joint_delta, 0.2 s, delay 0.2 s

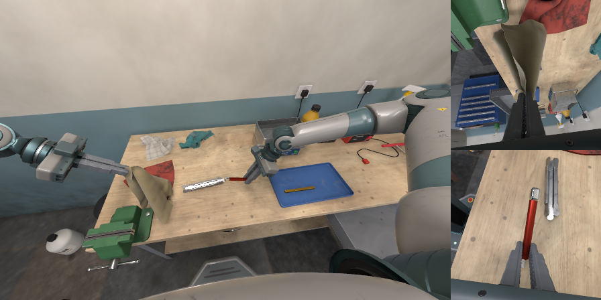R joints 92 50 -119 124 84 -44 -22, 467 -157 983, -2 39 -92, 100 6 0, 14. L joints 89 82 -94 121 -48 57 -65, 449 274 1171, 1 -77 -64, 100 1 0, 3. Torso joints 853. Base. Head -8 48. Camera 133 -10 1576, 66 -9 -75, -14 -99 0

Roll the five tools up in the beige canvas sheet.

R558561471506510401465490 L502501501500501502501498 T499 B500500500
